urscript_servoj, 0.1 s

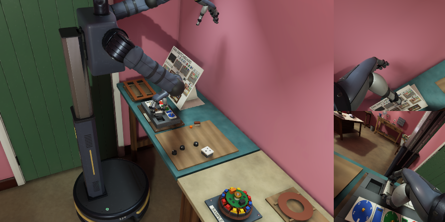R joints 49 16 -90 75 90 -100 -113, 313 -90 864, -15 -20 -97, -99 2 15, 36, tips 16 22 124, 23 74 125, 6 74 125, -10 43 56, -22 42 51. L joints 103 1 -69 68 60 -98 61, 606 -65 1372, 0 0 -100, -100 0 0, 96, tips 15 12 123, 21 -106 124, 4 -106 125, -13 -107 122, -28 -104 102. Torso joints 860. Base. Camera -242 -1384 1853, 35 74 -57, 91 -41 3
servoj([0.8577, 0.2718, -1.5739, 1.3101, 1.5773, -1.7486, -1.9719]) # right
rq_move(159) # right
set_thumb([0.016, 0.022, 0.124]) # right
set_index([0.023, 0.074, 0.125]) # right
set_middle([0.006, 0.074, 0.125]) # right
set_ring([-0.010, 0.043, 0.056]) # right
set_little([-0.022, 0.042, 0.051]) # right
servoj([1.7922, 0.0140, -1.2095, 1.1928, 1.0419, -1.7141, 1.0614]) # left
rq_move(0) # left
set_thumb([0.015, 0.012, 0.123]) # left
set_index([0.021, -0.106, 0.124]) # left
set_middle([0.004, -0.106, 0.125]) # left
set_ring([-0.013, -0.107, 0.122]) # left
set_little([-0.028, -0.104, 0.102]) # left
set_torso([0.860])
set_base([0.000, 0.000, 0.0000])

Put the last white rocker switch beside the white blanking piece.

servoj([0.8383, 0.3583, -1.5513, 1.4270, 1.5324, -1.6535, -2.0267]) # right
rq_move(199) # right
set_thumb([0.018, 0.049, 0.116]) # right
set_index([0.022, 0.059, 0.122]) # right
set_middle([0.006, 0.060, 0.121]) # right
set_ring([-0.011, 0.044, 0.055]) # right
set_little([-0.021, 0.041, 0.051]) # right
servoj([1.7919, 0.0132, -1.2098, 1.1894, 1.0417, -1.7126, 1.0594]) # left
